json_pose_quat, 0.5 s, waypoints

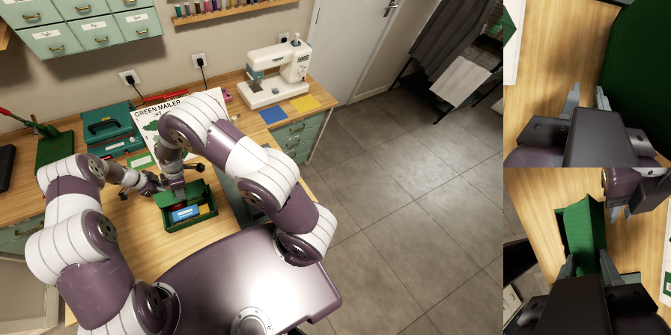R 424 80 179, -2 17 -99, 100 -1 -2, 45. L 515 147 83, -1 -44 -90, -100 0 1, 28. Base. Camera 6 -28 871, 48 -23 -84, -43 -90 0
{"right": {"position": [0.424, 0.080, 0.179], "rotation": [0.069, -0.708, -0.701, -0.052], "gripper": 0.045}, "left": {"position": [0.515, 0.147, 0.083], "rotation": [0.164, 0.689, -0.689, 0.153], "gripper": 0.028}, "base": [0.000, 0.000, 0.000]}

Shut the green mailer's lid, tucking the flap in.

{"right": {"position": [0.396, 0.078, 0.152], "rotation": [0.032, -0.705, -0.703, -0.088]}, "left": {"position": [0.504, 0.091, 0.060], "rotation": [0.158, 0.691, -0.690, 0.148]}}
